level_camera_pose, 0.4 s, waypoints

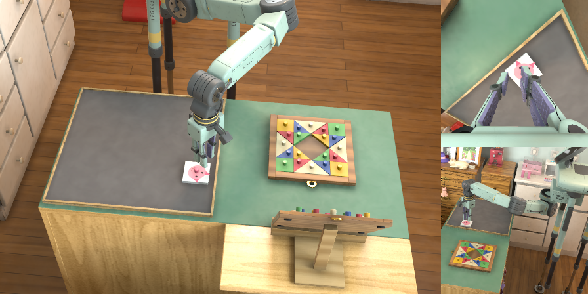R -8 1206 1039, 0 100 1, -71 1 -71, 24. Base. Camera 2022, 2 75 66, 100 -3 0
R498801510500600501429501429024 B500500500

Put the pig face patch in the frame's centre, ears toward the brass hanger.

R492805507500600500429500429024
